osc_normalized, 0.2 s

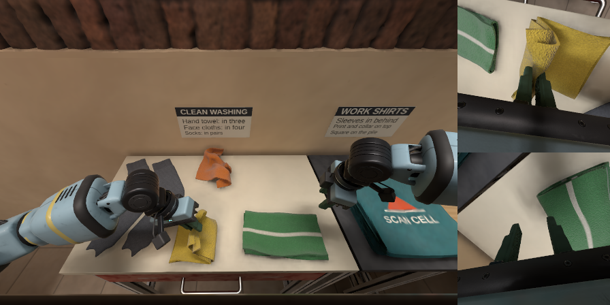R 423 -288 946, 18 0 -98, -93 33 -17, 40. L 353 94 903, -1 -45 -89, 3 89 -45, 7. Base. Head 0 44. Camera 138 0 1411, 72 0 -69, 0 -100 0

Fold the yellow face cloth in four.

[0.000, 0.000, 0.000, 0.000, 0.000, 0.000, 0.27, 0.005, 0.148, -0.097, -0.128, -0.003, 0.000, 0.90, 0.000, 0.000, 0.000, 0.000, 0.000]
